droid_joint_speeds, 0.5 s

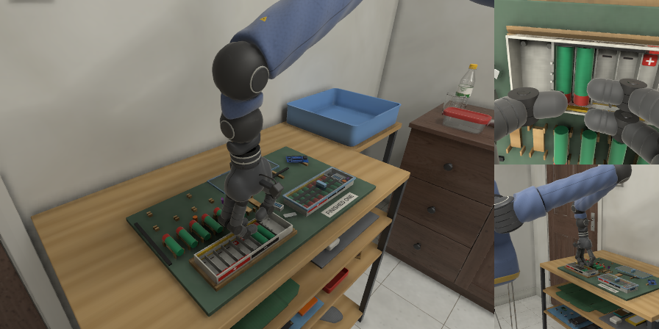R joints 111 20 -123 115 -68 8 93, 655 -82 55, 0 -15 -99, 4 99 -15, 16, tips 0 -20 159, 15 18 160, -15 18 160. Torso joints 638. Base. Camera 288 308 520, 61 -61 -50, -70 -71 1

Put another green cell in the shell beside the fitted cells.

[-0.09, 0.40, 0.03, -0.25, 0.43, 0.12, -0.52, 0.90, 0.000, 0.000, 0.000, 0.000, 0.000, 0.000, 0.000, 0.000, 0.000, 0.001, 0.000, 0.000, 0.003]
